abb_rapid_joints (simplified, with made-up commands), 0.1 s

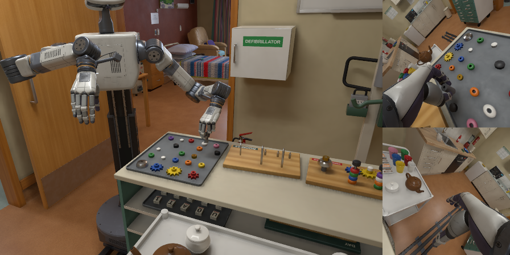R joints 88 13 -76 86 -128 90 -112, 625 21 330, 0 0 -100, 100 0 0, 96, tips 15 -12 123, 21 106 124, 4 106 125, -13 107 122, -28 104 102. L joints -20 39 35 110 75 -85 -50, 366 446 102, 0 0 -100, -75 66 0, 13, tips 15 -34 124, 24 -62 125, 7 -61 125, -10 -40 59, -21 -39 53. Torso joints 797. Base. Camera 1531 250 640, -92 10 -39, 11 99 -2
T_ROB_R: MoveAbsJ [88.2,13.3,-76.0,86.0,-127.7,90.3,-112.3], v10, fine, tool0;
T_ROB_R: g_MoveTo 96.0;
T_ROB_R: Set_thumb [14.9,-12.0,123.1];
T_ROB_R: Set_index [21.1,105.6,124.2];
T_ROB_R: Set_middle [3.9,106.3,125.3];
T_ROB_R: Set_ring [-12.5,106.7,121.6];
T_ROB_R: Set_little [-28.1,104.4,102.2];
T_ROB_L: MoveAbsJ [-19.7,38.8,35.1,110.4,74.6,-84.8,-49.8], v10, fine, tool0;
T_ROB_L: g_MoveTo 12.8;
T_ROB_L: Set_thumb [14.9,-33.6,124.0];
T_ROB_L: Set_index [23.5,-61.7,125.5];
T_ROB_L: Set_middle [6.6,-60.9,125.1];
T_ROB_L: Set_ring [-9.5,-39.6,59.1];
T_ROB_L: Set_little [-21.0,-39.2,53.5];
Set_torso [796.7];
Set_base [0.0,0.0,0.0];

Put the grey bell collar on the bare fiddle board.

T_ROB_L: MoveAbsJ [-15.7,42.7,37.2,103.8,74.3,-84.7,-46.0], v400, fine, tool0;
T_ROB_L: g_MoveTo 0.0;
T_ROB_L: Set_thumb [15.3,-40.6,122.0];
T_ROB_L: Set_index [22.7,-57.2,124.3];
T_ROB_L: Set_middle [6.5,-57.8,124.0];
T_ROB_L: Set_ring [-9.6,-40.6,56.9];
T_ROB_L: Set_little [-21.0,-40.2,52.1];
